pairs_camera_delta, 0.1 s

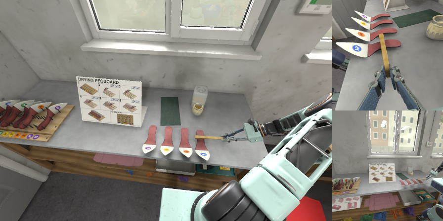R 349 165 809, -77 33 54, 7 -81 59, 13. Base. Head 6 49. Camera 762, 0 -66 -75

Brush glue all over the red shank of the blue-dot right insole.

position x=-2 y=+1 z=+2 rotation rx=+0.0 ry=+0.4 rz=-0.3 grip=-4 | base forward=+0 left=+0 turn_left=+0.0 | head pan=-0.2 tilt=-0.1
